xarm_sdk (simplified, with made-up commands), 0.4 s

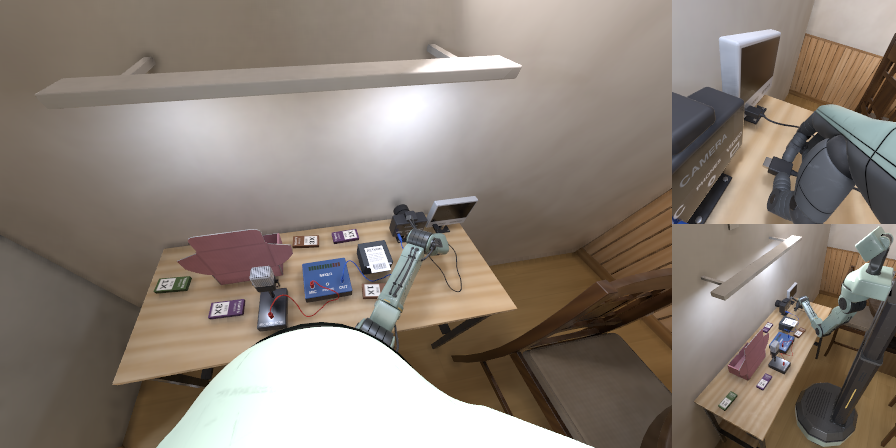R 557 -485 60, 36 -2 -93, -4 -100 0, 7, tips 23 37 128, 24 72 131, 8 54 76, -13 52 67. Base. Camera 105 -15 852, 63 -12 -77, -19 -98 0
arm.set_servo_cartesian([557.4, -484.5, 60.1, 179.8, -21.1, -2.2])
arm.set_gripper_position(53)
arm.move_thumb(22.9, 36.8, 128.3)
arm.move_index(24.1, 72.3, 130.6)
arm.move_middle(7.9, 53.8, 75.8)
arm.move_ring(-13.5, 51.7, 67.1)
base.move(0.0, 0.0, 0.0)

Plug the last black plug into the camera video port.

arm.set_servo_cartesian([586.0, -484.8, 61.0, 180.3, -20.7, -3.3])
arm.set_gripper_position(0)
arm.move_thumb(23.4, 40.2, 127.0)
arm.move_index(24.9, 67.1, 127.7)
arm.move_middle(7.9, 53.6, 75.6)
arm.move_ring(-13.5, 51.8, 67.0)
